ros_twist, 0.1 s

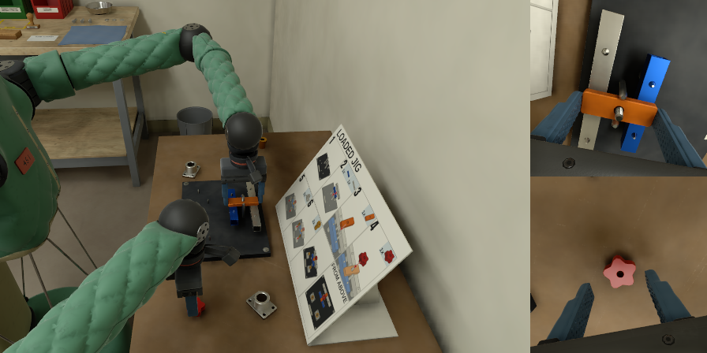R 517 -424 49, 0 0 -100, -5 -100 0, 60. L 674 -154 64, 0 0 -100, -100 8 0, 79. Camera 518 -959 764, 20 77 -61, 97 -22 4

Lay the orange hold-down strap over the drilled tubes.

right_twist: {linear: {x: 0.012, y: -0.010, z: -0.039}, angular: {x: -0.05, y: 0.08, z: -0.09}}
right_gripper: {position: 0.060}
left_twist: {linear: {x: -0.004, y: 0.011, z: 0.001}, angular: {x: 0.02, y: 0.03, z: 0.00}}
left_gripper: {position: 0.090}
